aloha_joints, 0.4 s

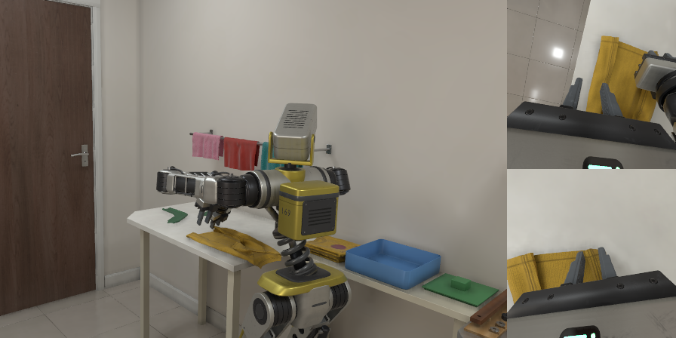R joints 68 2 -75 48 30 -65 36, 671 -48 45, 61 -11 -79, 20 -94 28, 26. L joints 88 22 -96 90 66 -81 84, 535 80 111, 36 9 -93, 24 -97 0, 34. Torso joints 397. Base. Camera -1170 910 649, 84 -53 -16, -53 -85 4
[1.534, 0.391, -1.670, 1.568, 1.152, -1.413, 1.470, 0.31, 1.182, 0.033, -1.310, 0.840, 0.530, -1.135, 0.636, 0.24, 0.397, 0.000, 0.000, 0.000]

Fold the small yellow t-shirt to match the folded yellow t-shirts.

[1.534, 0.391, -1.670, 1.568, 1.152, -1.413, 1.470, 0.31, 1.199, 0.223, -1.226, 1.115, 0.687, -1.202, 0.644, 0.25, 0.397, 0.000, 0.000, 0.000]
